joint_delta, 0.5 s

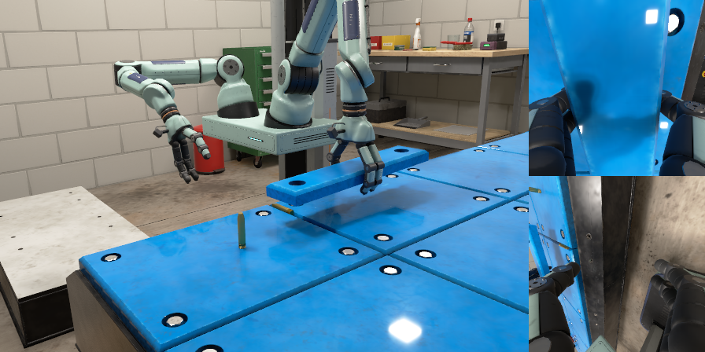R joints 19 81 64 112 111 -49 8, 456 197 107, -10 64 -76, -1 -76 -64, 124, tips 0 -74 176, 15 73 178, -15 73 178. L joints 72 15 8 116 -31 38 33, 243 660 114, 0 1 -100, 1 -100 -1, 84, tips 0 58 176, 15 -49 177, -15 -47 177. Torso joints 300. Camera 1140 1493 483, -57 -78 -28, -80 60 -3

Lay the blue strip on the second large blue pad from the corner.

R501500500501499501500501t500500500i500500500m500500500 L599524496467570492343485t500471497i500515499m500527496
